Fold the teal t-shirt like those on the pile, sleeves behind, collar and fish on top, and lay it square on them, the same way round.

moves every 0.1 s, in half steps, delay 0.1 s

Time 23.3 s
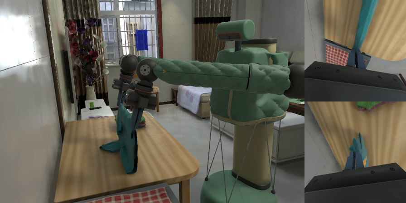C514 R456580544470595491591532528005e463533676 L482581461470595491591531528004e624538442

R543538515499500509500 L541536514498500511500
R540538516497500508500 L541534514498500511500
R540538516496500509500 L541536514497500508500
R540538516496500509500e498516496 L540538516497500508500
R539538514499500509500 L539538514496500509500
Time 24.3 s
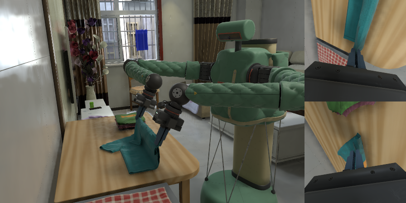C514 R477602550454588486584548526005e462542677 L503602467454588486584548526004e649550437

R536540515498500511500 L537538513498500511500
R534538514496500509500e500518483 L535538512497500508500
R533536513497500508500e499520484 L532536510497500508500e526518498
R529532510498500506500e497522486 L528532512498500506500
R525530510e500524483 L525528510499500504500
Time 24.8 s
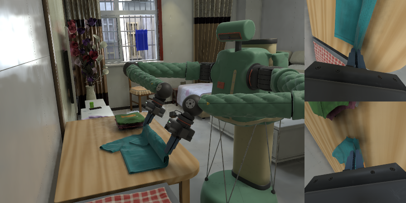C514 R485612553448584484580555525005e461545674 L511612470448584484580554525004e658554436

R520526509501500503500 L520524509498500503500
R517520507501500503500 L517518507
R514516507499500502500 L514516505499500502500
R510512507499500502500 L511512505
R507506505 L507506505499500502500
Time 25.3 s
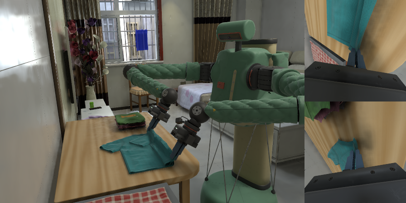C514 R491618554446582484579557524005e461549672 L516618471446582483579557524004e663557436

R505504503 L505502503
hold
L501498503
hold
hold
hold
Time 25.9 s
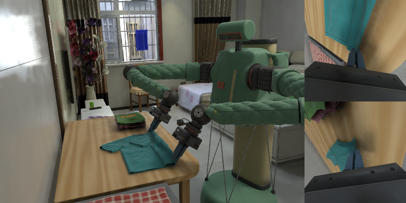C514 R492620555445582483578557524005e461550671 L517620472445582483578557524004e664558436

hold
R501498503
R499498504
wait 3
R505498503 L505496503
R508498506 L509496504
R513498506499500502500 L513498506
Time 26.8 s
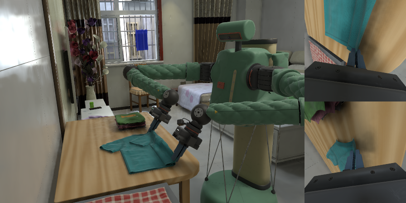C514 R492620555445582483578557524005e461550672 L518620472445582483578557524004e664558436

R513498506 L514498507
R513500506 L514498505
R511498505500500500519 L511498502500500500520
R509498504 L508496503
R505496503
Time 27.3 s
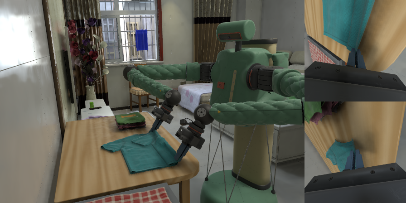C514 R495620556445582483578558524010e461551671 L520620473445582483578557524004e667558436

L502494504
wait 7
L501498503
hold
hold
hold
R507492505 L507492505
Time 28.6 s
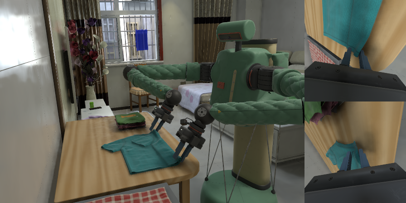C514 R495620556445582483578558524024e461551671 L521620473445582483578557524024e667558436

R513486506500500500503 L513486506
R522478508 L519476508
R523472509 L522470510500500500503
R520466506499500497500e502484494 L519466508501500498500
R513464506502500494500e501480503 L513464506502500494505
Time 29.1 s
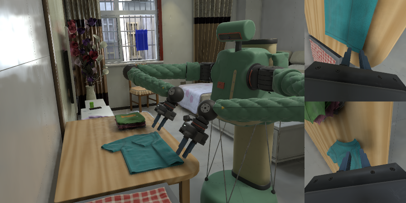C514 R500615557445582483578557524027e461548670 L525615474446582483579557524027e671556436

R508460506502500489500e502480504 L507460505501500491500e489480502
R507462505502500489503 L505460503502500489500e484478499
R503466502501500491500 L503464502503500492500
R503476502502500494500 L503474502502500494500
R501486503 L502486504
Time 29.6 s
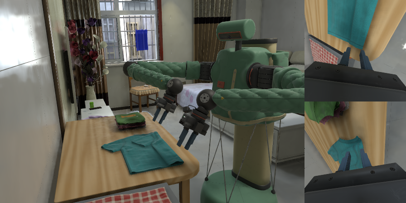C514 R501607558452586485582551525030e461543672 L526607475451586485582551525029e670552436

L501492503
hold
hold
R497496501 L499496502501500498500
R491494496501500498500 L493494500
R481492489501500496500 L482492498501500496500
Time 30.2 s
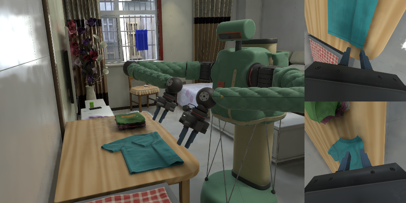C514 R501606558452586485583550526030e461543672 L526606475452587485583550525029e669551436

R471490485502500494503 L475492495502500494503
R459488479503500492500 L466490493502500489500
R450486473502500489500 L461490490503500488500
R445488470503500488500 L456490489503500488500
R439488468503500488500 L453490487503500488500e426488505
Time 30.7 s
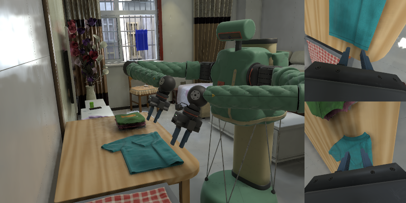C514 R492604553457590487586544527033e461543673 L519605472458590487586543526032e660550436

R441490466503500488500e500506486 L450490488505500486500e426486505
R441492466502500487500e501502481 L452492489503500485500
R439490465503500488503e500504476 L453492487503500485503
R439496468503500488500e499518477 L455498488503500485500
R441496466503500488500e499516473 L453496487503500488500
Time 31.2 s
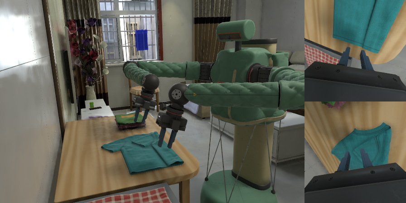C514 R474602542469595491591532528036e461544669 L505604468472596491591530528032e640546438

R441498469503500488500e501512467 L453498487503500488500
R443500470503500488500 L456502487503500488500
R441502469502500487503 L455506488503498488500
R442508468502500487500 L455510488503500488500
R441512469505500486500 L455514488503500488500
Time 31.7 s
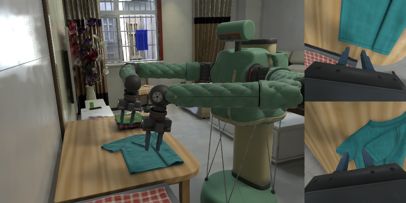C514 R460603534480598494593521529039e462545664 L494605465482598495594519529035e628546440

R441516469505500486500e505524447 L456518489503500488500
R441518469505500486500e506522441 L456520489502500487500
R446522473503500488500e507524447 L459522489502500487500
R449522475502500489503 L461520490502500489500
R459518479501500491500 L470518491503500492500
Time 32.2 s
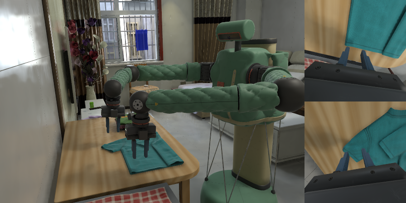C514 R445608526493600499595507530039e463550653 L482611461494600498595506529035e611547446

R470514484501500491500 L479514495502500494500
R478508490 L485508497501500496500
R487502494501500498500 L490502500499500497500
hold
L500496500
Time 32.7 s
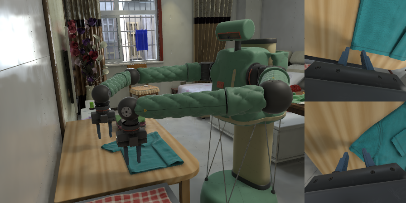C514 R437612521500600500596500530042e464553646 L476615459500600500596500529035e603549449

hold
hold
R499504502 L501502503
R497510501 L501508503
R496520499 L499514504
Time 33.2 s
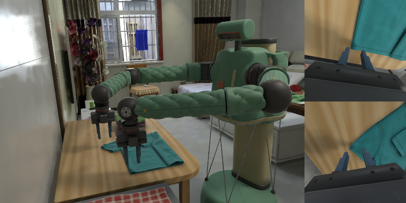C514 R437613521500600500596500530042e464554645 L476615459500600500596500529035e603550449

R494524498 L498518503
R496528499 L499520502e479518510
R497528501e504522481 L501522503e480514508
R499528502e505520479 L499522504
R499524502e505520482 L499520504
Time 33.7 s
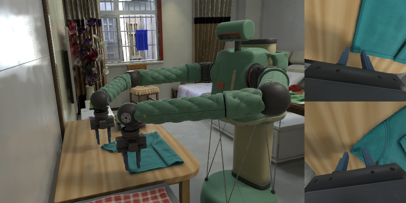C514 R435620521500600500596500530042e464557644 L476621459500600500596500529035e603551449

R501522503 L501516503
R501514503 L501510503
R501504503 L501502503
R501502503
hold
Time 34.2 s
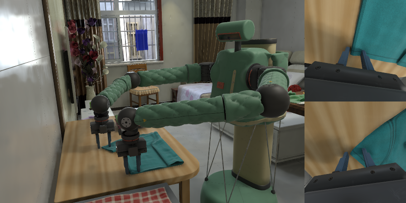C514 R435624521500600500596500530041e464559644 L476624459500600500596500529035e602553449

hold
R503502502500500500493 L502502504500500500497
R505502503500500500488 L503502502
R505502503 L505502503500500500493
R504502505499500502495 L505502503500500500490
R507502505 L505502503
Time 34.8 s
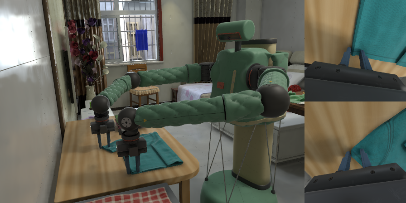C514 R436624521500600500596500530025e464559644 L476624459500600500596500529022e602553449

R507502505500500500496 L505502503500500500496
R507502505 L507502505
R507502505500500500495 L507502505500500500496
R507502505
R507502505500500500495 L505502503500500500496
